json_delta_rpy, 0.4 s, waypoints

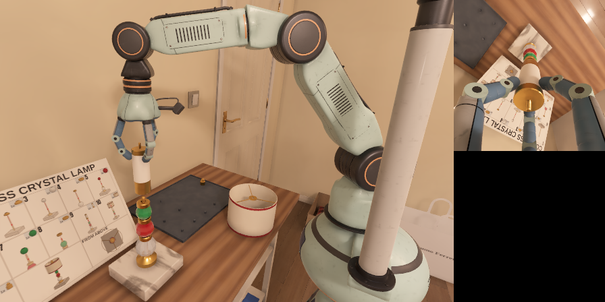R 469 343 377, 0 0 -100, -21 98 0, 34, tips 0 -24 146, 20 12 146, -24 14 147. Base. Camera 13 726 612, 46 -81 -35, -86 -51 7

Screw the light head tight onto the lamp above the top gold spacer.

{"arm": {"position": {"x": -0.4, "y": -0.5, "z": -21.9}, "grip": 0.13, "thumb": {"thumb_x": 0.0, "thumb_y": 12.8, "thumb_z": -5.5}, "index": {"index_x": -13.9, "index_y": -8.7, "index_z": -7.4}, "middle": {"middle_x": 17.3, "middle_y": -11.6, "middle_z": -8.0}}, "base": {"forward": 0.0, "left": 0.2, "turn_left": 0.0}}
